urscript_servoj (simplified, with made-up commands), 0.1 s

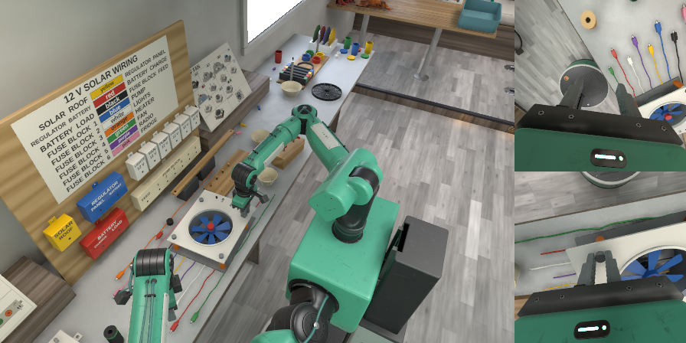R joints 94 43 -97 125 90 -85 -99, 448 -146 100, 0 0 -100, -1 100 0, 17. L joints 121 72 -99 128 110 -100 -74, 409 334 254, 0 1 -100, 76 -65 -1, 56. Torso joints 581. Base. Camera 17 586 1160, 33 -63 -70, -88 -47 1
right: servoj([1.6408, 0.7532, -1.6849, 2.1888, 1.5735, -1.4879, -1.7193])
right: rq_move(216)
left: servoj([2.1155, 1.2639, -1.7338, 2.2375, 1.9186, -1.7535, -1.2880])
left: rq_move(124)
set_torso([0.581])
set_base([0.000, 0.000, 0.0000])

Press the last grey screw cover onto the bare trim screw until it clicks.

right: servoj([1.6272, 0.7499, -1.6924, 2.1882, 1.5561, -1.4796, -1.7156])
right: rq_move(255)
set_base([0.000, 0.000, -0.0004])
